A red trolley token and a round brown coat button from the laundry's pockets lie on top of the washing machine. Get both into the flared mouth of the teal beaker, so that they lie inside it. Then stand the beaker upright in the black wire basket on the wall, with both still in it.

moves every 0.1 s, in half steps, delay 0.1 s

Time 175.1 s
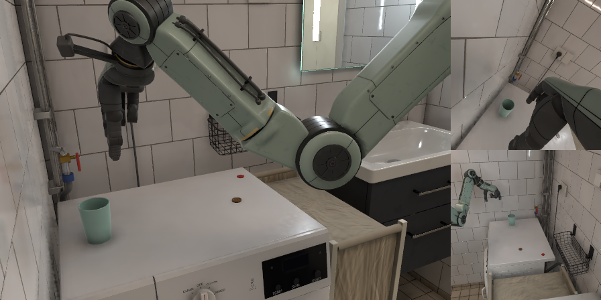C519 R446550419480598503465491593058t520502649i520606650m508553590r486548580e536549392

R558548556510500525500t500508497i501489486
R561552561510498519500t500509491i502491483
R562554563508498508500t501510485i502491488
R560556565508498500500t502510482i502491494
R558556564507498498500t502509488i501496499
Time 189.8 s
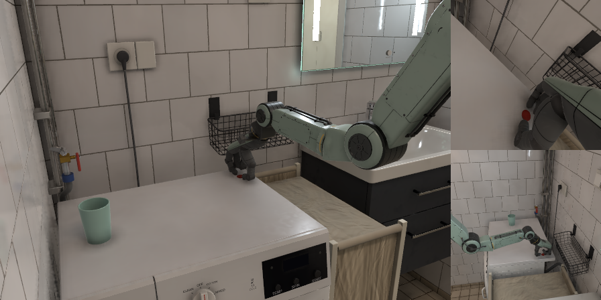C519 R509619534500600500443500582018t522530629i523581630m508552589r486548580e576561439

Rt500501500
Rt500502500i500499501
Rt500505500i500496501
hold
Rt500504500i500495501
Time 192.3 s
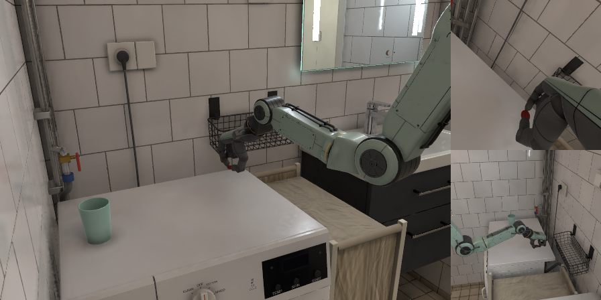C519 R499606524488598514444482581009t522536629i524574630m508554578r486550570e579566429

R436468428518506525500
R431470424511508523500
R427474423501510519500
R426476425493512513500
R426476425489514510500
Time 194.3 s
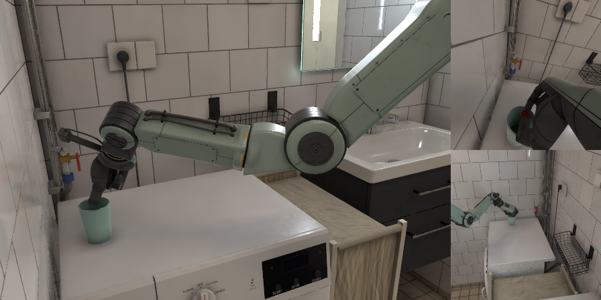C519 R422594447462592498492499600009t522536629i524574630m508554578r486550570e536548406

R496504499
hold
hold
hold
R502504500
R500508500t501502499i500497499
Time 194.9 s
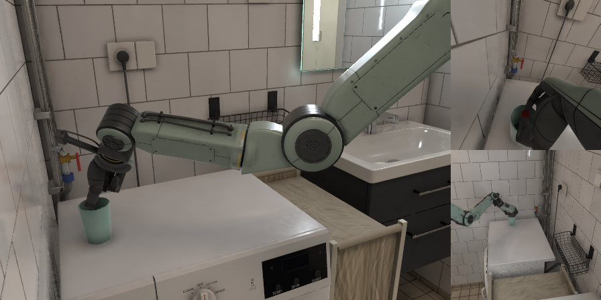C519 R420594446461592497492500600009t522536629i524574630m508554578r486550570e534547405

R500508500t500501500i500499500
Rt500499500i500501500
hold
R500498500t500498500i500502500
R500496500t500496500i499505500m500499504r500499504
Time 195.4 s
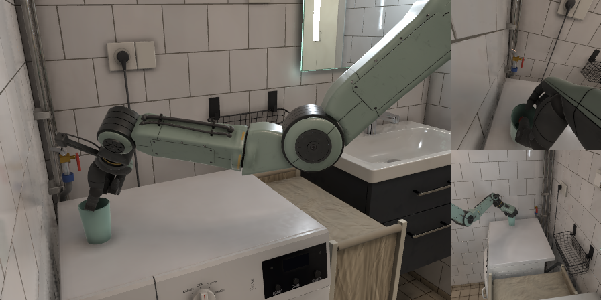C519 R420596446461592497492500600010t523535629i524575631m508554578r486550570e534547405

R500492500t500494500i499508500m500500507r500499506
R500480500502496499500i499507500m500500507r500499507
R500468498507492498500t499498500m500500507r500499506
R499464498509490498500m500499505
R499468498509492498500t500501500
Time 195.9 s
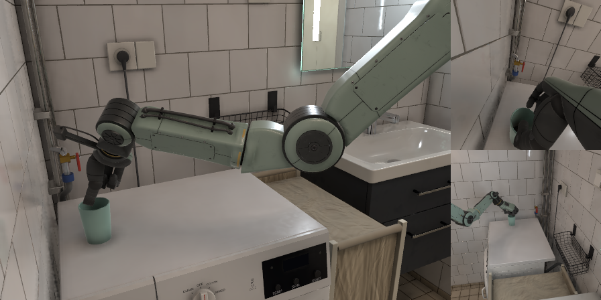C519 R420589446463593499487496599019t522529629i523583631m508553588r486548579e535548405

R499480498504494499500m500500502r500500501
hold
R500500500500500500500
hold
hold
Rt500497504i499505506m500500505r500500501
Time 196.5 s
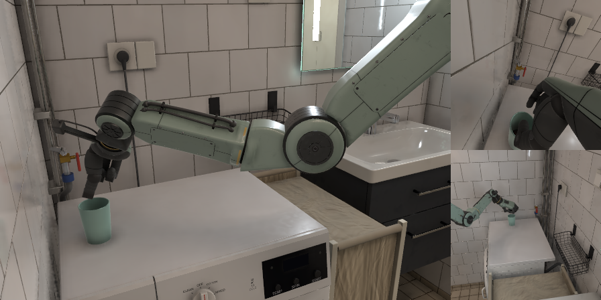C519 R420587446463593500484494599019t522530629i523583631m508553589r486548579e535548405

Rt500486515i499518517m499503524r500498515
Rt501471519i501533518m497527549r498512546
Rt498465514i503532511m497564553r497546563
Rt498471505i506524502m498561535r497575549
Rt497484499m500542511r499566521
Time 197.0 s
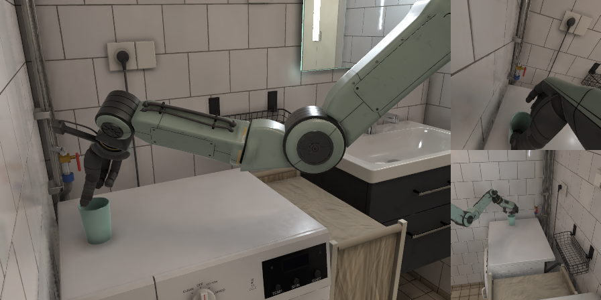C519 R420587446463593500484494599073t523503648i523615650m505576639r485558625e535548405

Rm501520500
Rm500511500r500513498
Rm500507500r500505499
Rt500499500
hold
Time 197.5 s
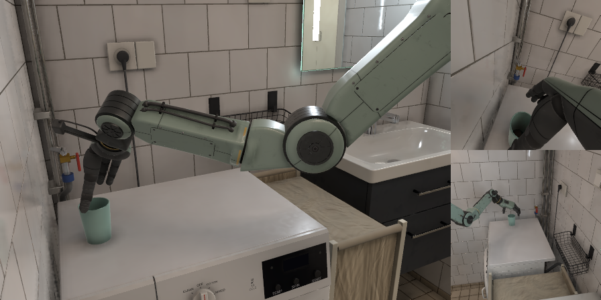C519 R420587446463593500484494599115t520488647i528626649m505625650r484625646e535548405

hold
hold
R500510500t500501500i500496501m500499500r500499500
R500522500t500505501i500492501m500495500r500495500
R502534500t500508501i500490501m500492500r500492500
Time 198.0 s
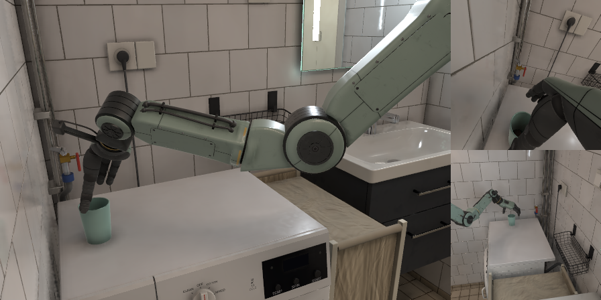C519 R420588446463593500484494599115t520487648i528625649m505625650r484626646e535548405

R502538500t500510501i500490500m500489500r500490500
R502536500t500510500i500490500m500489500r500489500
R500530500t500511500i500489500m500489500r500489500
R500524500t500511500i500496500m500489500r500489500
R500516500t500505500i500496500m500495500r500495500
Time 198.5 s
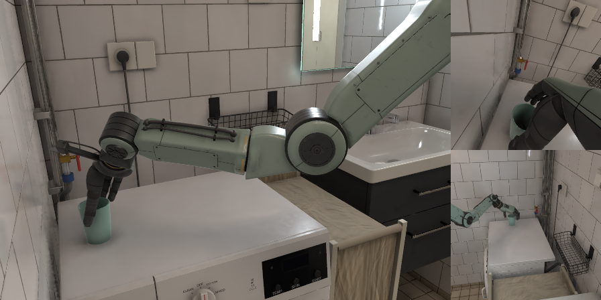C519 R420597446463593500484494599089t520501649i527608650m505611650r484611645e536548405

R500506500t500505500i500497500m500495500r500495500
Ri500498500m500499500
R500500500t500507500i500496500m500498500r500494500
Rt500501500i500498500m500498500r500498500
Rt500503500i500496500m500495500r500496500
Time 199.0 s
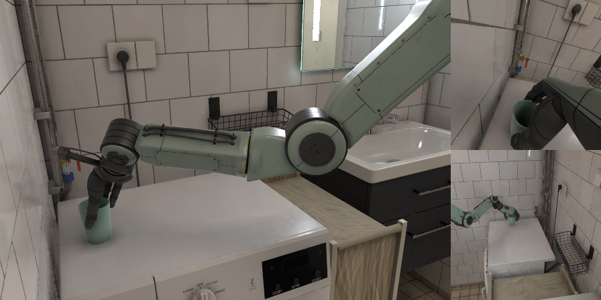C519 R420600446463593500484494599072t520511649i527602650m505603650r484602645e535548405

Rt500504500i500495500m500495500r500495500
Rm500495500
Rt500504500i500495500m500495500r500495500
Rt499504500i500495500m500495500r500495500
Ri500495500m500495500r500495500
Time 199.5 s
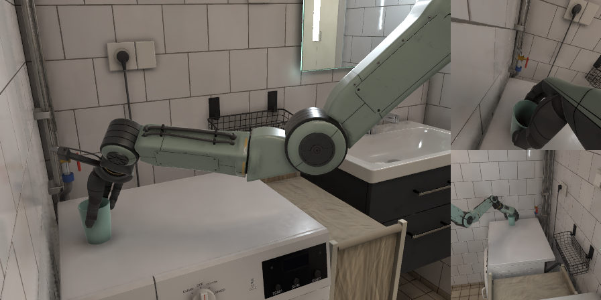C519 R420600446463593500484494599063t520515649i527597650m505597650r484596646e535548405

Rt500501500i500499500m500500499r500496500
Rt501506500i500498500m500499500
Rt501511499i500496499
Rt501512499i500495499m500497500
Rt501512499i500492499m500495499
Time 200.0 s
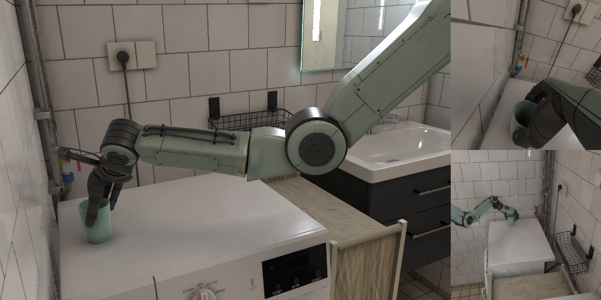C519 R420600446463593500484494599059t520517649i527595650m505596650r484591646e535548405

Rm500494499r500498500
hold
hold
R506482508500502500500
R516462519500504500500
R532450537500508498500
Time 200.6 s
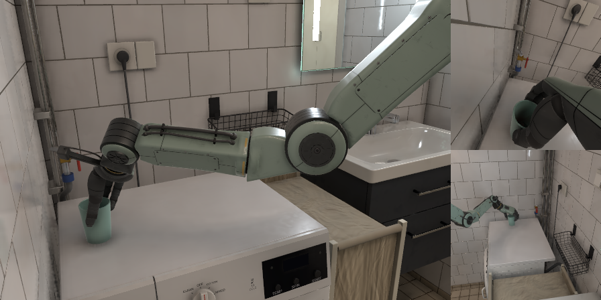C519 R421597447463593501486494599058t520517649i528594650m505594650r484589646e536549405

R546448555500512498500
R553450567502516499500
R557454575502518499500
R561456578500518498500
R562460580502520499500
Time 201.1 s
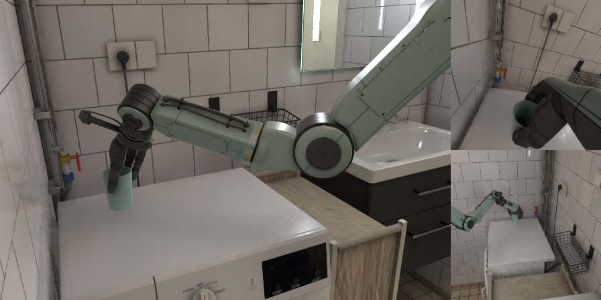C519 R433584462464593506497493600058t520517649i528594650m505594650r484589646e541552410

R562462582502522499500
R562464580502524499500
R560466579502524499500t499512498m500496499
R562468580504524499500
R562470580504526501500
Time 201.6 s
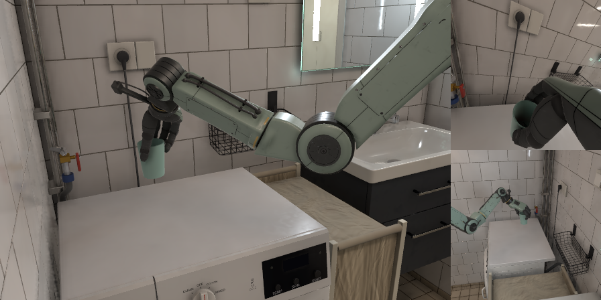C519 R450574484467593514518491598058t520517649i528594650m505594650r484589646e544553417

R562472580504526501500
R562472582504526501500
R562472582503526503500
R562474582505526503500
R564476580505526503500
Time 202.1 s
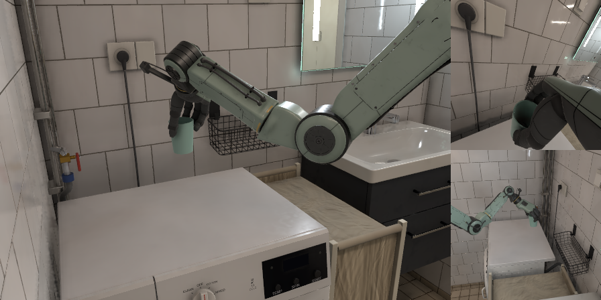C519 R468566508470592525542489590058t519517648i528594650m505595650r484589646e546551427

R564478580505526503500t501512499
R562478582505524503500
R562482582505522505500
R563484582505522505500
R563484584505522505500
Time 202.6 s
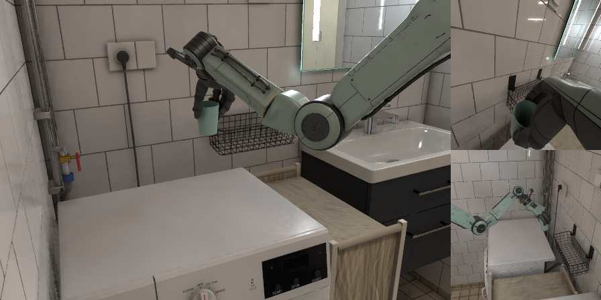C519 R486560531473589536562488578058t519517648i528594650m505595650r484589646e549548437

R563486584503520505500
R563490584503518505500
R561496584505516505500
R558504579505514503500
R552510571503512503500
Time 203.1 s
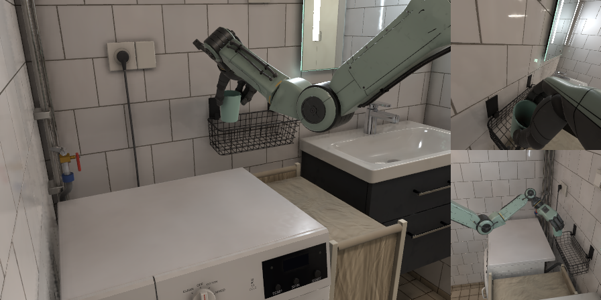C519 R503557556475587543576490564058t520517648i528594650m505595650r484589646e552543450

R537514555503508503500
R524518535
R511514515502502500500
hold
hold
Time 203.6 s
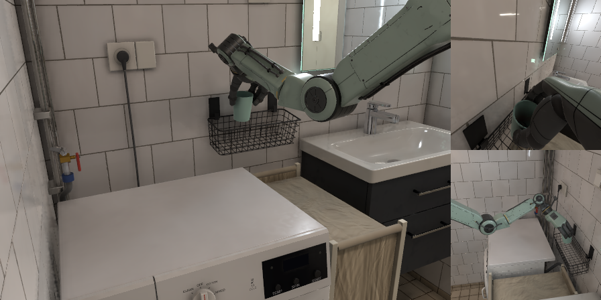C519 R513561569477585547580490559058t520517648i528594650m505595650r484589646e556539456

hold
hold
R500516502
R497536505
R496552509
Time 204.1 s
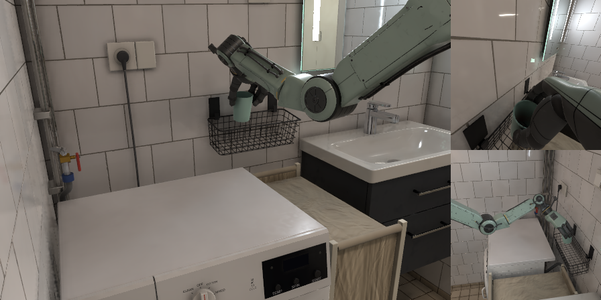C519 R513562569477585547580490559058t520517648i528594650m505595650r484589646e556540456

R495564511
R495570511
R495568511t502512499i499493499
R498554510
R499542506
